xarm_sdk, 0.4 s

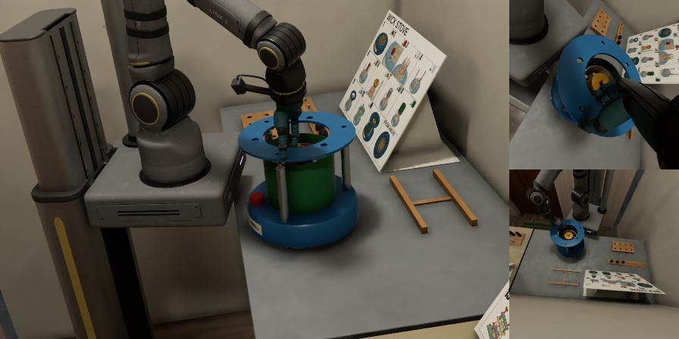R 306 -84 204, -6 -33 -94, 10 94 -33, 32, tips 13 14 104, 19 62 105, 5 57 105. Base. Camera 448 -1147 734, -17 87 -46, 99 14 -10
arm.set_servo_cartesian([306.0, -83.8, 203.6, -160.7, -1.1, 173.3])
arm.set_gripper_position(340)
arm.move_thumb(12.6, 14.4, 104.2)
arm.move_index(19.4, 61.6, 105.1)
arm.move_middle(4.9, 56.8, 105.4)
base.move(0.0, 0.0, 0.0)

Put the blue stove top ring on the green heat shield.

arm.set_servo_cartesian([306.7, -83.3, 199.0, -161.1, -1.1, 173.3])
arm.set_gripper_position(186)
arm.move_thumb(14.0, 26.7, 102.3)
arm.move_index(19.0, 56.1, 104.2)
arm.move_middle(4.6, 50.8, 103.2)
base.move(0.3, 0.0, 0.0)
